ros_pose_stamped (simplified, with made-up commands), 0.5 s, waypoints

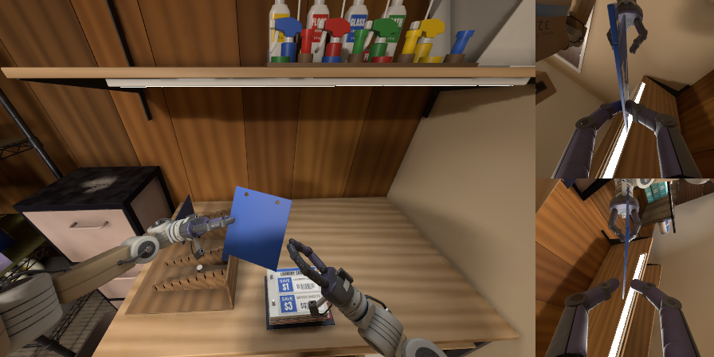R 369 -73 1146, 54 71 45, -81 29 51, 15, tips 0 -15 146, 0 16 146. L 438 80 1168, -16 -91 37, 80 -35 -49, 0, tips 0 7 145, 0 -7 146. Base. Head -2 32. Camera 105 -3 1502, 85 -3 -53, -3 -100 0
right_pose: {position: {x: 0.3693, y: -0.0725, z: 1.1462}, orientation: {x: -0.084, y: 0.517, z: 0.590, w: 0.614}}
right_gripper: {position: 0.0148}
right_thumb: {thumb_x: 0.0000, thumb_y: -0.0155, thumb_z: 0.1461}
right_index: {index_x: 0.0000, index_y: 0.0159, index_z: 0.1465}
left_pose: {position: {x: 0.4384, y: 0.0802, z: 1.1678}, orientation: {x: 0.313, y: 0.463, z: -0.759, w: 0.335}}
left_gripper: {position: 0.0000}
left_thumb: {thumb_x: 0.0000, thumb_y: 0.0065, thumb_z: 0.1450}
left_index: {index_x: 0.0000, index_y: -0.0071, index_z: 0.1461}
base: {forward: 0.0000, left: 0.0000, turn_left: 0.000}
head: {pan: -0.034, tilt: 0.559}

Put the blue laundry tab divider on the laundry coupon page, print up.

right_pose: {position: {x: 0.3854, y: -0.0504, z: 1.1597}, orientation: {x: -0.084, y: 0.514, z: 0.591, w: 0.616}}
right_gripper: {position: 0.0003}
right_thumb: {thumb_x: 0.0000, thumb_y: -0.0058, thumb_z: 0.1462}
right_index: {index_x: 0.0000, index_y: 0.0068, index_z: 0.1466}
left_pose: {position: {x: 0.4387, y: 0.0810, z: 1.1678}, orientation: {x: 0.313, y: 0.463, z: -0.759, w: 0.335}}
left_thumb: {thumb_x: 0.0000, thumb_y: -0.0198, thumb_z: 0.1282}
left_index: {index_x: 0.0000, index_y: 0.0320, index_z: 0.1173}
base: {forward: 0.0001, left: 0.0001, turn_left: 0.000}
head: {pan: -0.032, tilt: 0.560}
